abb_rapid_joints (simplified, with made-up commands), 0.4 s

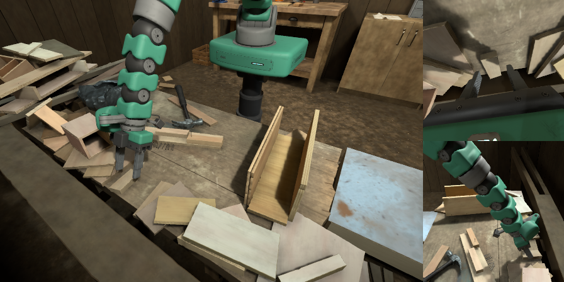R joints -18 22 21 18 -17 4 -12, 740 -37 44, 44 4 -90, -7 100 1, 57. Torso joints 338. Camera 956 396 478, -65 -44 -62, -55 83 -2
MoveAbsJ [-17.8,21.5,20.9,18.4,-17.4,4.3,-12.4], v10, fine, tool0;
g_MoveTo 56.5;
Set_torso [338.0];

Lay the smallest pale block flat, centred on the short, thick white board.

MoveAbsJ [-20.6,23.5,21.7,16.5,-3.4,4.8,-24.7], v80, fine, tool0;
